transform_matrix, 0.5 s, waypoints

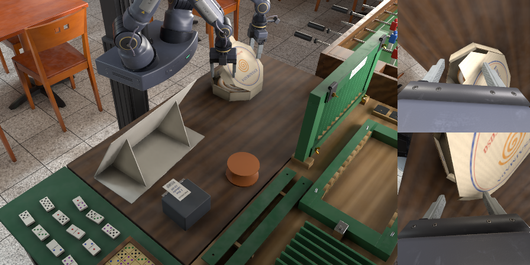R 400 -4 133, 1 7 -100, 90 43 4, 80. L 438 241 134, -1 -7 -100, 72 -69 4, 80. Base. Camera 1013 -1228 1046, -38 63 -68, 86 51 0
right matrix: -0.434 0.901 0.011 0.400 0.899 0.432 0.067 -0.004 0.056 0.039 -0.998 0.133; gripper: 0.080
left matrix: 0.694 0.720 -0.013 0.438 0.717 -0.693 -0.068 0.241 -0.058 0.038 -0.998 0.134; gripper: 0.080
base: 0.000 0.000 0.000

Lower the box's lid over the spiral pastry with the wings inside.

right matrix: -0.433 0.901 0.014 0.425 0.900 0.431 0.069 0.010 0.056 0.043 -0.997 0.096
left matrix: 0.695 0.719 -0.010 0.458 0.717 -0.694 -0.065 0.218 -0.054 0.038 -0.998 0.096
